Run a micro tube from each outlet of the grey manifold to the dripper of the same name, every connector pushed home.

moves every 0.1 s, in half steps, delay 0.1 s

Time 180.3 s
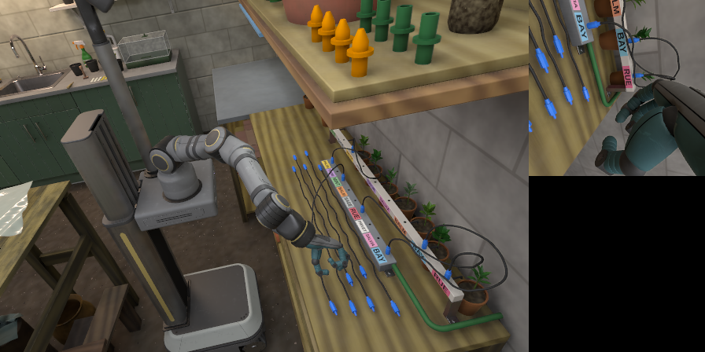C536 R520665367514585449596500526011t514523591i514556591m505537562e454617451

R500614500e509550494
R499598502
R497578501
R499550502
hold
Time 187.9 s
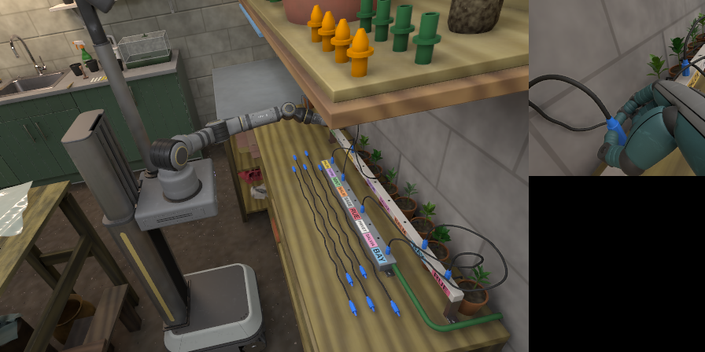C536 R556668562578544544550499413002t515528590i516548592m505538552e431651537

hold
hold
R500498496
hold
R500498496
hold
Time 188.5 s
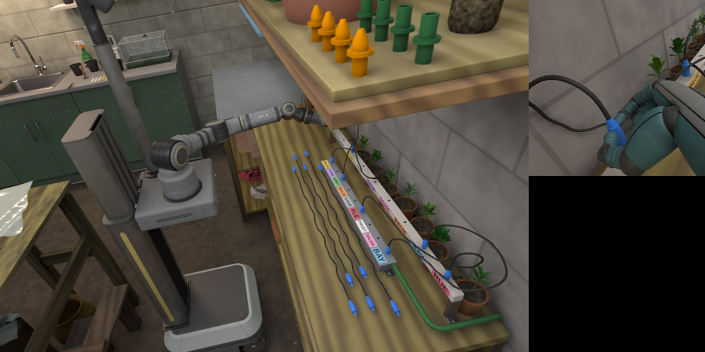C536 R556668562578544545550499413002t515528590i515548591m505538552e431651537

hold
R504506498502500497500
R506514499501500494500
R506520499501500494500
R503518499
R501518498
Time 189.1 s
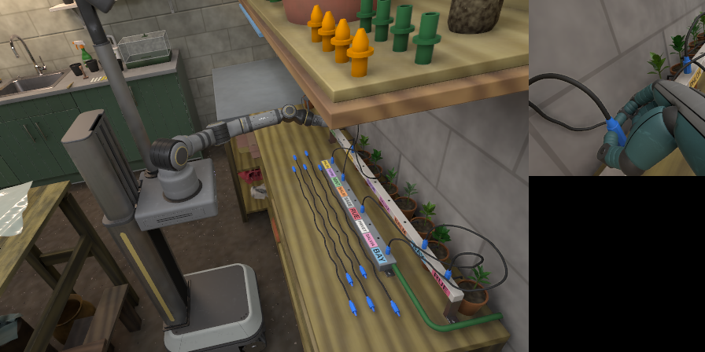C536 R557670562579541545550498413002t515528590i515548591m505538552e432653536

R499516497
R499518497
R498520496
R498518496t501510496i502490494m500500501
Rt501512495i503488492
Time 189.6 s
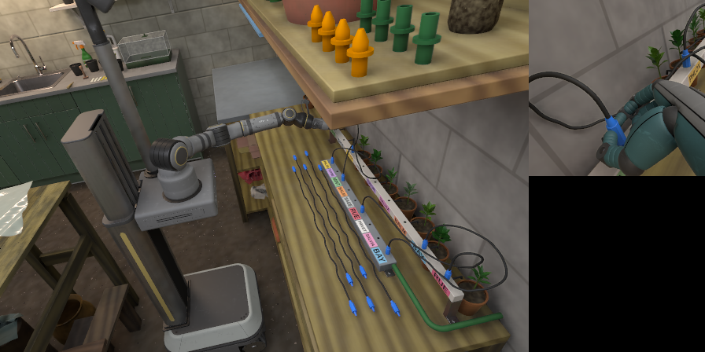C536 R556673562580540545550498413002t516528590i516548591m505538552e432655536

Rt501514494i503486491
Rt501516492i504485489
Rt501517491i504483488
Rt501519490i505482486
Rt501521488i505480484
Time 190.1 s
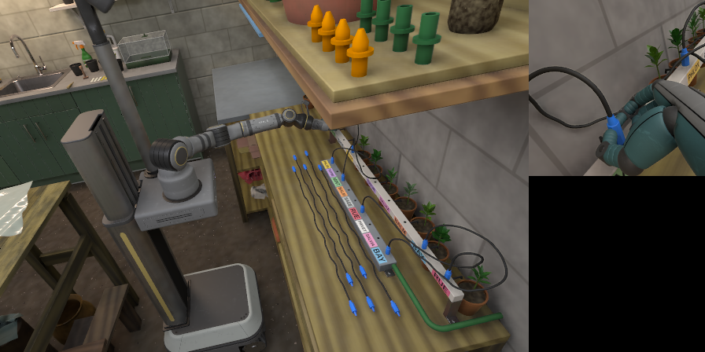C536 R556673562580540545550498413002t517528590i515548591m505538553e432655536

R500512504492500502500t501523486i505478482
R499516506485500502500i506478481
R499518506480500502500
R499522506480500502500
R500526504485500502500
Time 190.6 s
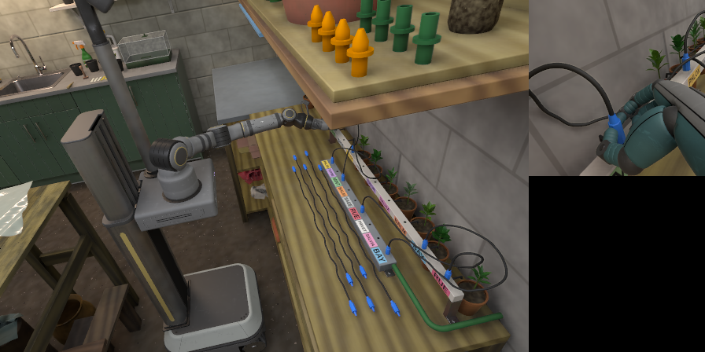C536 R556674562580544542550492414001t517530589i516548591m505538553e433656535

R500528504490500501500t501522485i505477482e506504494
R498528503493500500500e501502498
R498526503
hold
hold
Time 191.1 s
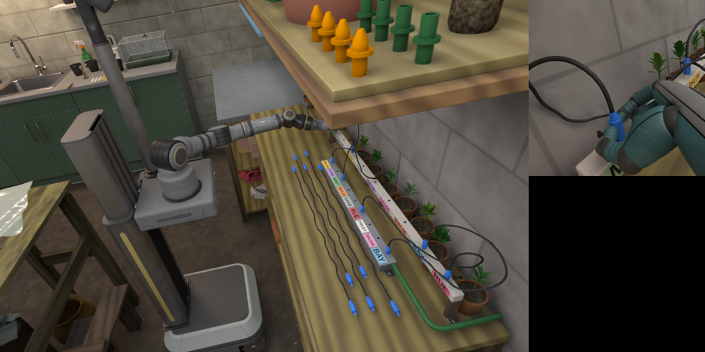C536 R556676563580546539550486415000t519531588i516549591m505538553e434655534

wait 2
R500508500t499511494i502486492
R499500497t499500500i500499500
R499498497t500499500i499500500
Rt500498500i500501500
R496500495t500498500
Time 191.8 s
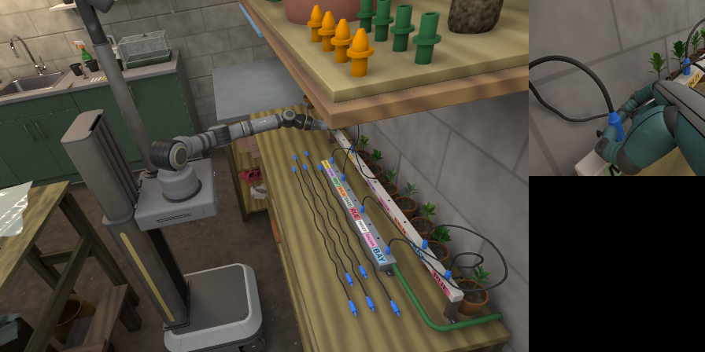C536 R556676563579547539550486415002t519530589i516551592m505538553e433655535

R491498492t499498500i500501499
R478494486t497494501i499505499m500499503
R466484479499500502500t497494502i499505499m500500505
R446468469495500509500t497497502i499503500m500500505
R430450464490502517500t498499501m500500505
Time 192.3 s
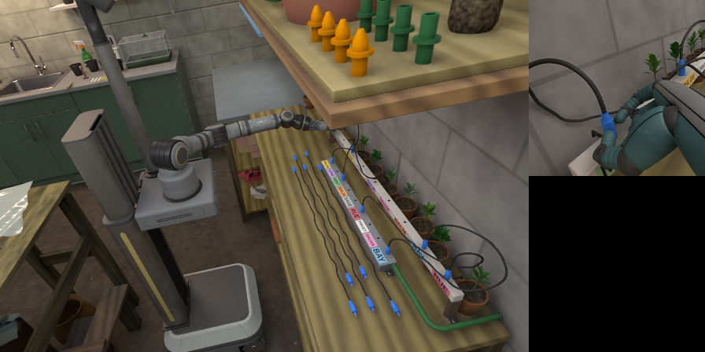C536 R553675561579547539550486415009t517524589i515555591m505537555e428655538

R422434466490502517500t498500500m500500504
R422420473m500499504
R425410480
R427404481
R429400482
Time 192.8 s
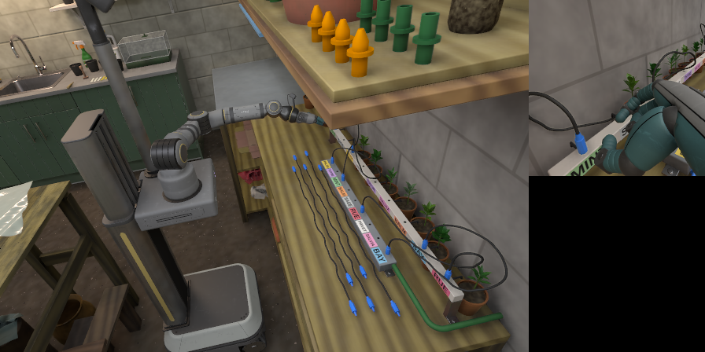C536 R539662556575555536551486415010t515523590i514556592m505536562e412642546

R431400483
R434404485502500501500e431448498
R438410486
R446424488
R458440488
